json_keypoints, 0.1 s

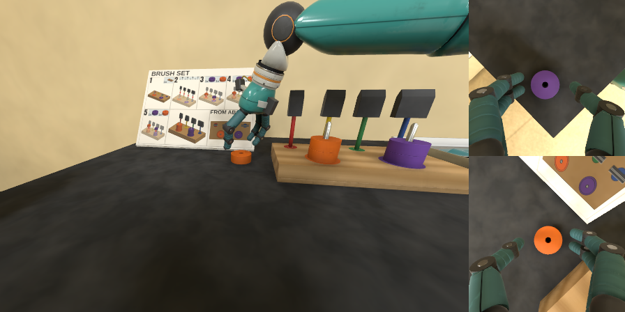R 590 -19 57, 33 29 -90, 65 -76 0, 72, tips 0 -45 145, 12 44 147, -12 44 147. L 324 375 54, 24 -33 -91, -81 -58 0, 72, tips 0 45 145, 12 -44 146, -12 -44 146. Base. Head 0 20. Camera 193 0 160, 94 0 -34, 0 -100 0
{"right": {"points": [551.3, -53.3, 165.1, 560.4, 15.9, 57.1, 620.6, -53.9, 56.8], "thumb": [0.0, -45.2, 145.2], "index": [11.5, 44.0, 146.6], "middle": [-11.5, 44.0, 146.6]}, "left": {"points": [294.7, 414.6, 163.6, 286.2, 348.0, 54.0, 361.1, 401.5, 54.3], "thumb": [0.0, 45.3, 145.2], "index": [11.5, -43.7, 146.5], "middle": [-11.5, -43.9, 146.2]}, "base": [0.0, 0.0, 0.000], "head": [0.001, 0.350]}

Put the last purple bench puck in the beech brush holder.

{"right": {"points": [552.3, -53.1, 159.1, 561.3, 16.1, 51.0, 621.7, -54.2, 50.8], "thumb": [0.0, -45.4, 145.2], "index": [11.5, 44.7, 146.5], "middle": [-11.5, 44.4, 146.6]}, "left": {"points": [294.7, 415.6, 157.6, 285.9, 348.8, 48.0, 361.3, 402.7, 48.2], "thumb": [0.0, 45.6, 145.2], "index": [11.5, -44.6, 146.5], "middle": [-11.5, -44.8, 146.3]}, "base": [0.0, -0.1, 0.000]}
